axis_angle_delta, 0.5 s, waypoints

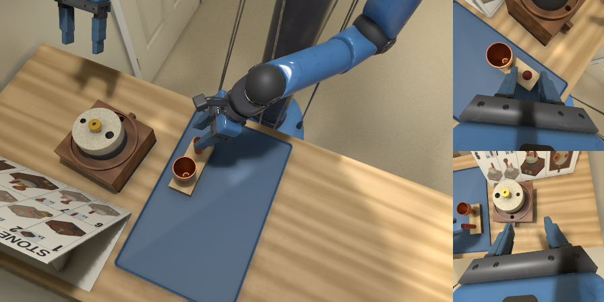R 449 -277 246, 54 14 -83, 26 -97 0, 60. L 431 18 118, 37 -42 -83, -78 -63 -3, 42. Base. Camera 703 234 805, -36 -19 -91, -56 82 5

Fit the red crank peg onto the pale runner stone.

right position: 0.1 0.0 -0.1
left position: -0.1 0.3 -0.3; rotation: -0.39 0.34 0.85 4.1
base: 0.0 0.1 0.0
